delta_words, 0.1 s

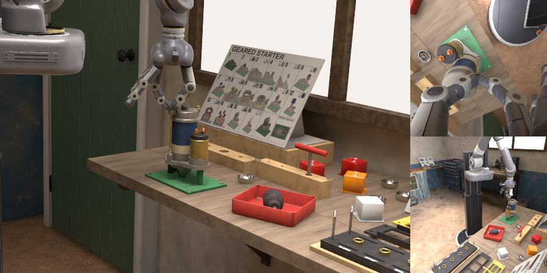R -76 351 1837, 0 100 0, -100 1 -7, 0, tips 0 -12 175, 30 112 167, 0 7 177, -30 111 167. Base. Camera 1382, 1 23 97, 100 -5 0

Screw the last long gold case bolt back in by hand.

R right 1 down 4 away 2 cw 28t500505499i500502498m500493498r500502499 B500500500
